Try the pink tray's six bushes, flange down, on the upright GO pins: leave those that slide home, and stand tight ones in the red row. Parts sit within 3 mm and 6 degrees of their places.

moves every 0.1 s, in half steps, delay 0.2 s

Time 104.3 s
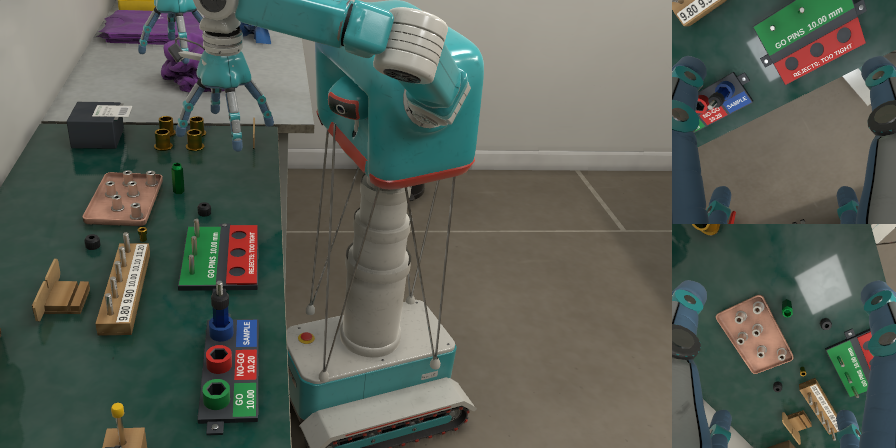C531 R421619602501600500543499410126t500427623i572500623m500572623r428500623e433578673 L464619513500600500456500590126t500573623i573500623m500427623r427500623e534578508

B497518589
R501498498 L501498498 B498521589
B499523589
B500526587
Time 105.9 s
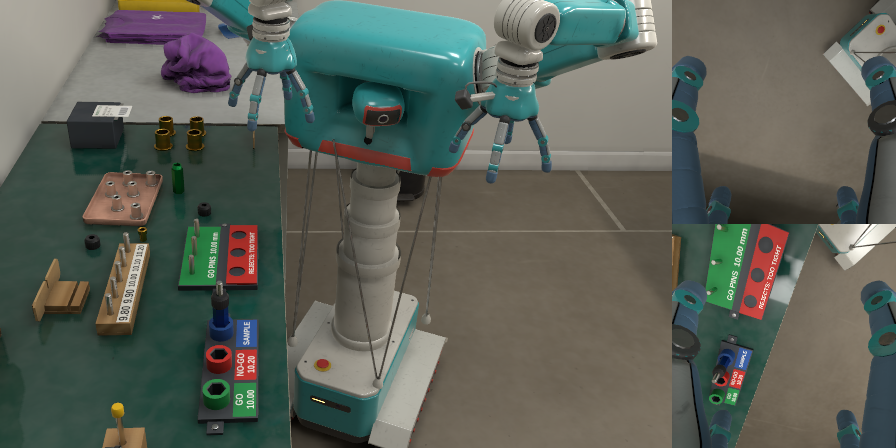C531 R474619535501600501595499467126t500427623i572500623m500572623r428500623e433578594 L568619504500600501405500532126t500573623i573500623m500427623r427500623e621578551

R502498501
L495500497
hold
hold
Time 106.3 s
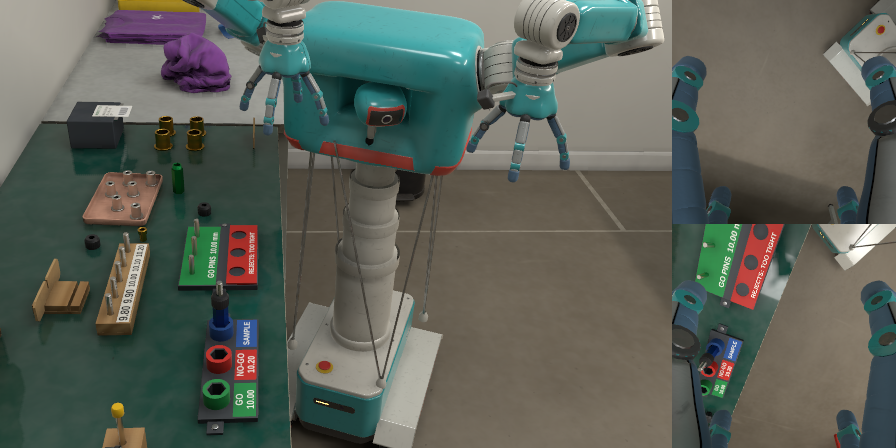C531 R478619533501600501596499472126t500427623i572500623m500572623r428500623e434578590 L573619505500600501404500528126t500573623i573500623m500427623r427500623e624578555

hold
hold
hold
hold
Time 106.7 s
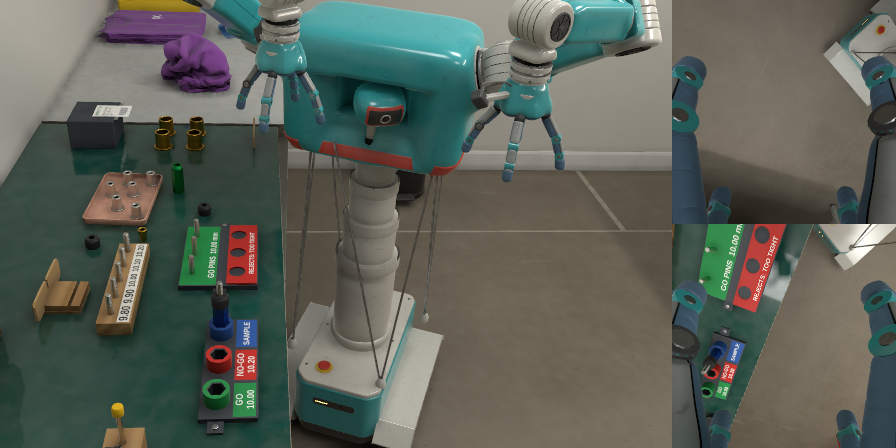C531 R477619534501600500596499471126t500427623i572500623m500572623r428500623e434578591 L572619505500600500404500529126t500573623i573500623m500427623r427500623e624578554

R480508510500506500500t500507500i494500500m500494500r506500500 B500500500
R456520523500512500500t500512500i488500500m500488500r512500500
R432532532500516500500t500511500i489500500m500489500r511500500
R424544535500518500500t500509499i490500499m500490499r510500499 L507498503
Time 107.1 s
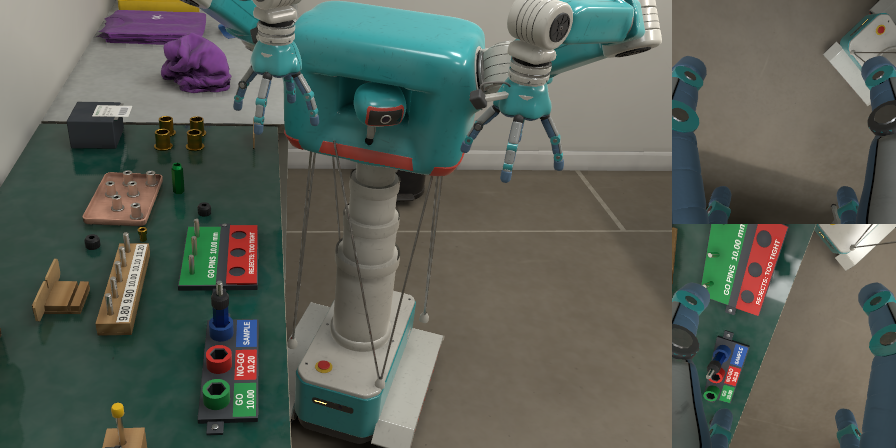C531 R472621536501600500594499466118t500434624i566500624m500566624r434500624e428578593 L570619504500600500404500530126t500573623i573500623m500427623r427500623e623578552

R419542544500520500500t500506500i490500500m500490500r510500500e424510548
R410544546500522500500t500505500i489500500m500489500r511500500 L498494504
R407546542500524500500t500505500i488500500m500488500r512500500 L492496498
R410548541500524500500t500506500i489500500m500489500r511500500
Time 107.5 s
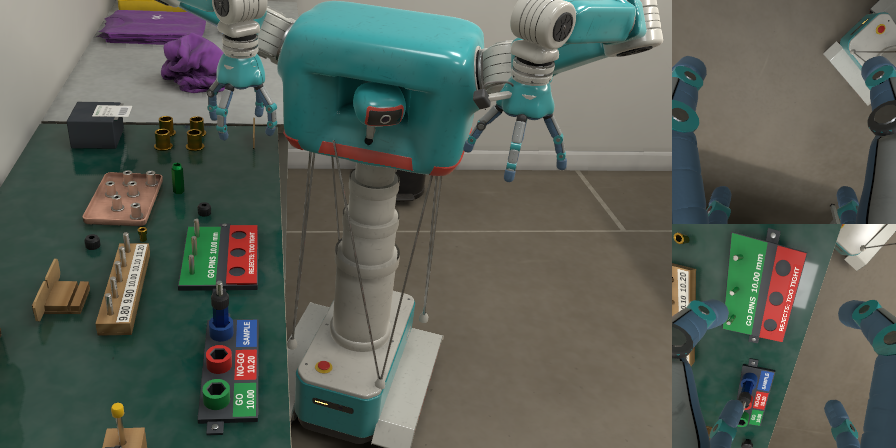C531 R455631544501600500588499453095t500444623i553500623m500553623r447500623e412581602 L572619505500600500404500529126t500573623i573500623m500427623r427500623e624578554

R411546542499524502500t500508500i489500500m500489500r511500500
R411544542499522502500t500508500i488500500m500488500r512500500e449520560
R412546540502522501500t500509500i488500500m500488500r512500500e454520560
R412550540502524501500t500508500i488500500m500488500r512500500e458522560 L502498501
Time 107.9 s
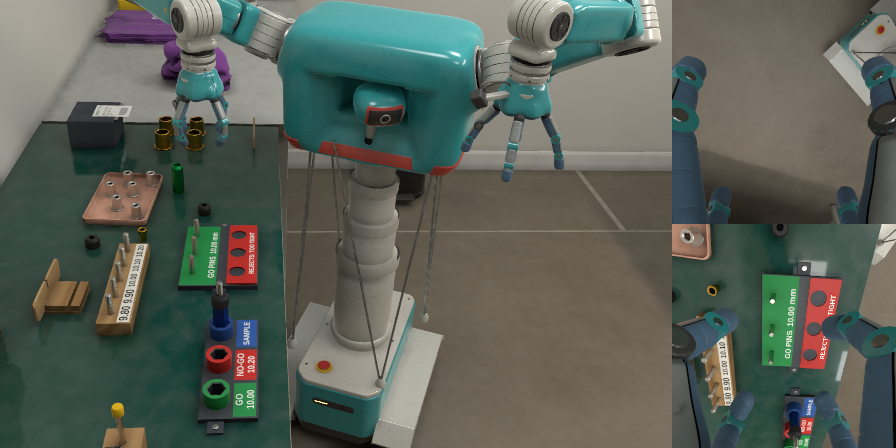C531 R436642553500600499579499438073t500453623i539500624m500540623r461500623e399586616 L572619505500600500404500529126t500573623i573500623m500427623r427500623e623578554

R417554540500524500500t500512500i488500500m500488500r512500500
R419556539500522500500t500512500i494500500m500494500r506500500
R421558536500520500500t500512500i495500500m500495500r505500500
R424560535500518500500t500503499i493500498m500493498r507500498
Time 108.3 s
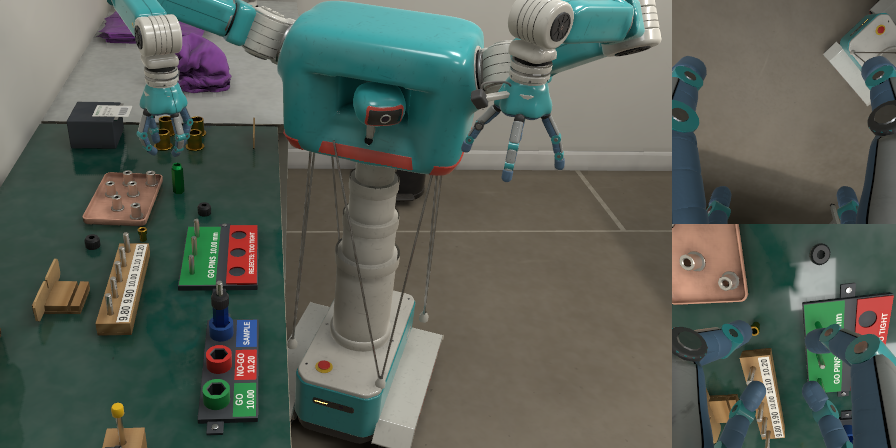C531 R417654561500600500567500426047t500466623i527500624m500527624r473500624e390592628 L572619505500600500404500529126t500573623i573500623m500427623r427500623e624578554

R440552529500516500500t500510496i482500493m500482493r518500493
R457540521499514502500t500502499i498500499m500497499r503500499
R477522511499508502500t500509497i491500496m500491496r509500496
Rt500499502i509500503m500509503r491500503
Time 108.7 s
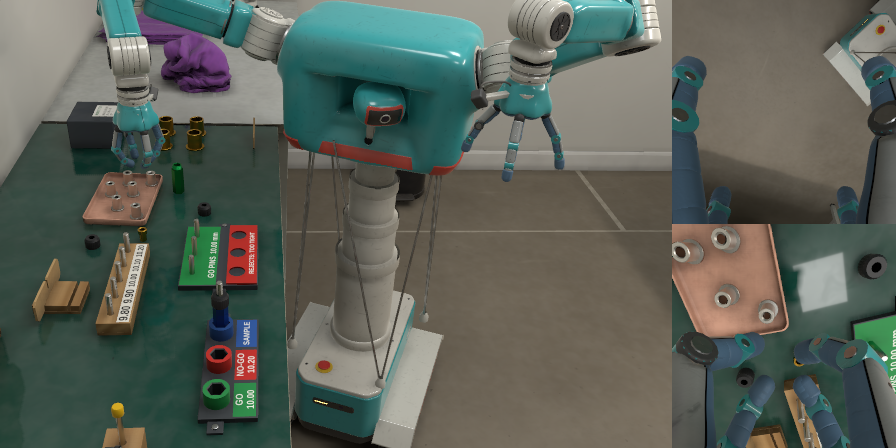C531 R404666568500600500557500418026t500476621i515500620m500515620r485500620e386597637 L572619505500600500404500529126t500573623i573500623m500427623r427500623e624578554

Rt500500501i501500501m500502501r498500501
Rt500498502i509500503m500509503r491500503
hold
hold
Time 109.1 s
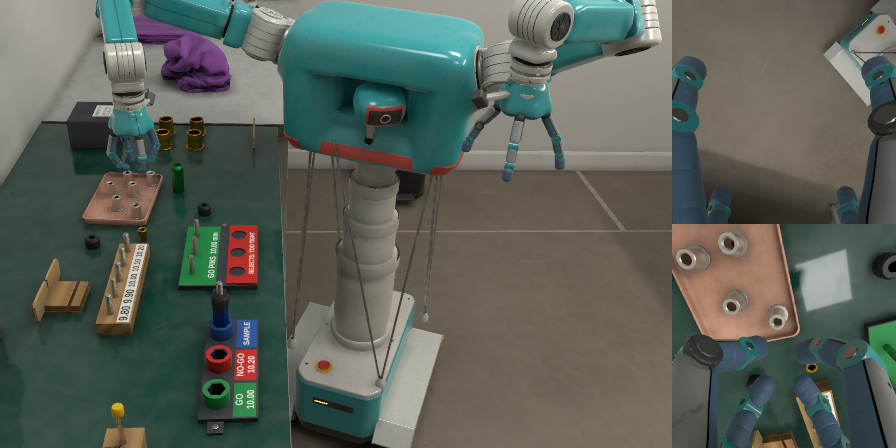C531 R403667568500600500556500417030t500476622i520500622m500520622r480500622e386598637 L572619505500600500404500529126t500573623i573500623m500427623r427500623e624578554

R501494503
hold
hold
hold
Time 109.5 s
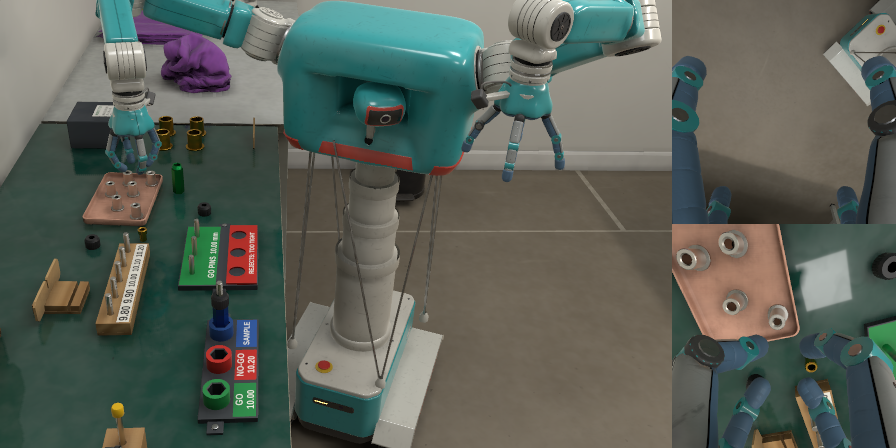C531 R403666568500600500556500417035t500476623i524500623m500524623r476500623e386598637 L572619505500600500404500529126t500573623i573500623m500427623r427500623e624578554

R499518502
R495542502
R493562501e498516486
R493570501e499516484
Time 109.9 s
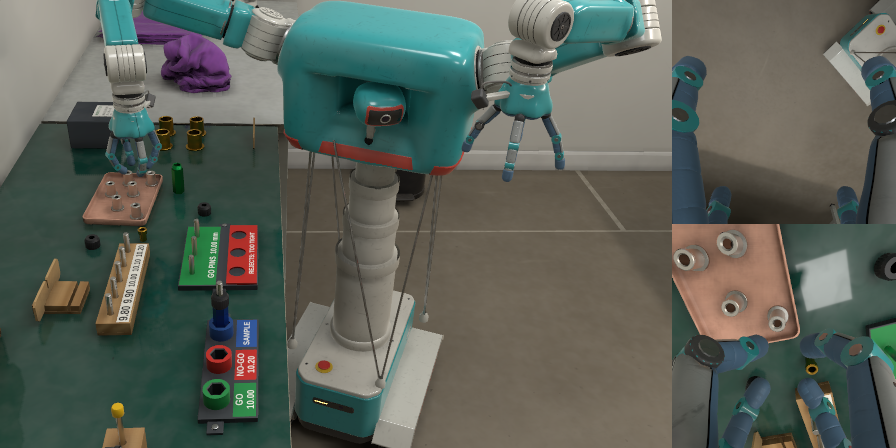C531 R402671568500600500556500417035t500476623i524500623m500524623r476500623e386599637 L572619505500600500404500529126t500573623i573500623m500427623r427500623e624578554

R493570501
R495564502
R497548501
R500530500
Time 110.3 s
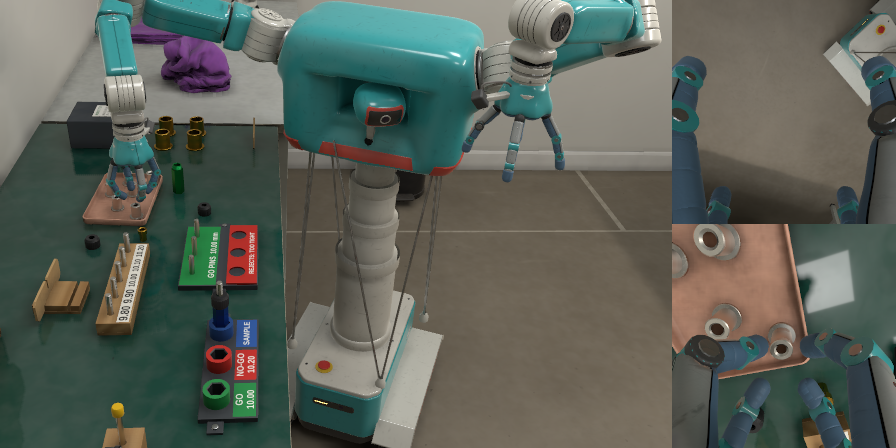C531 R401686568500600500556500417035t500476623i524500623m500524623r476500623e385603633 L572619505500600500404500529126t500573623i573500623m500427623r427500623e624578554

R502514501
R501506503t500504500i496500500m500496500r504500500
hold
Rt500504500i495500500m500495500r505500500
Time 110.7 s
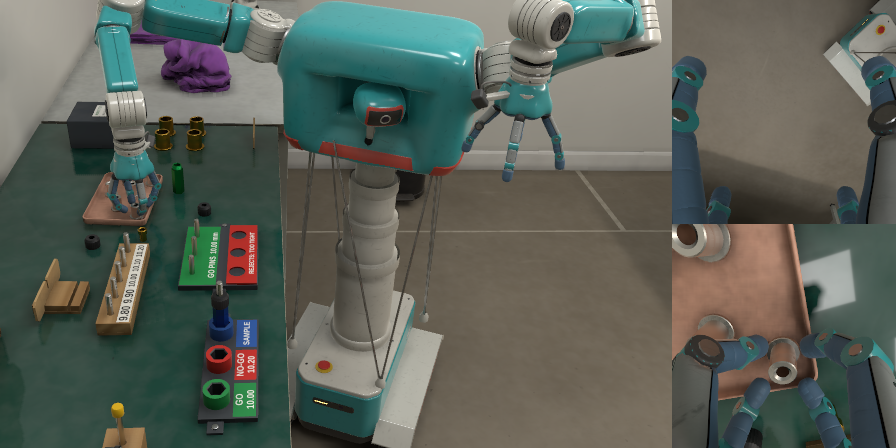C531 R401691568500600500556500417033t500477623i524500623m500524623r476500623e385605632 L572619505500600500404500529126t500573623i573500623m500427623r427500623e624578554

R500498500t500504500i495500500m500495500r505500500
Rt500504500i495500500m500495500r505500500
Rt500504500i495500500m500495500r505500500
Rt500504500i495500500m500495500r505500500
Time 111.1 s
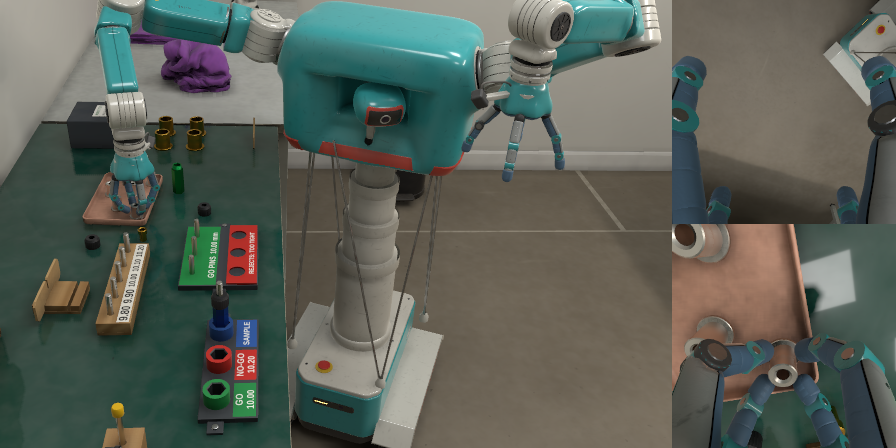C531 R401691568500600500556500417022t500482623i518500623m500518623r482500623e385606631 L572619505500600500404500529126t500573623i573500623m500427623r427500623e624578554

Rt500504500i495500500m500495500r505500500
Rt500501500i499500500m500499500r501500500
R501496503t500506497i490500495m500490495r510500495
R501486503t500512493i482500489m500481489r519500489
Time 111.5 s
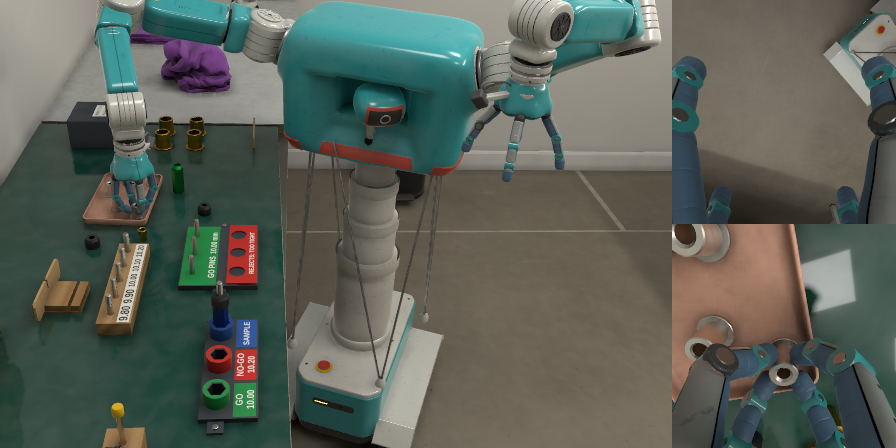C531 R401691568500600500556500417017t500485624i515500624m500515624r485500624e385606631 L572619505500600500404500529126t500573623i573500623m500427623r427500623e624578554

R501470503t500516490i476500484m500476484r525500484
R502458501i477500485r524500485
R500454500t500510495i484500492m500484491r517500491
R499470502t500511494i482500490m500482490r519500489
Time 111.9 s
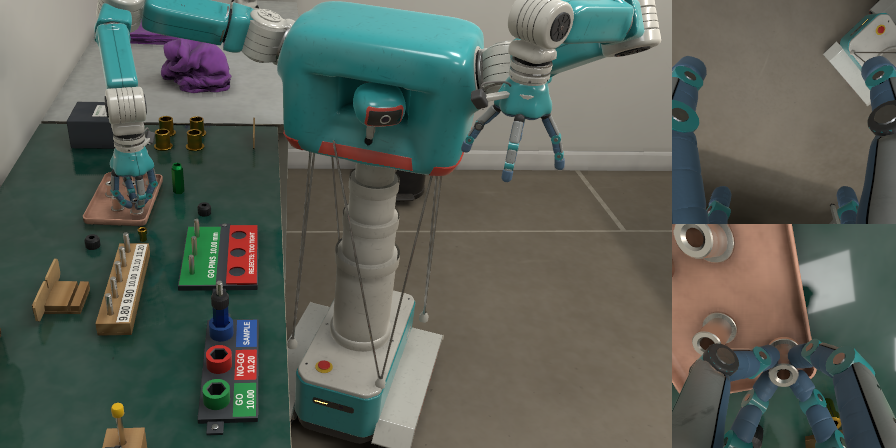C531 R401686568500600500556500417014t500486622i513500622m500513623r486500623e385604633 L572619505500600500404500529126t500573623i573500623m500427623r427500623e624578554

Rt500513493i480500488m500480488r521500487
Rt500515491i478500486m500478486r523500485
hold
R502490501
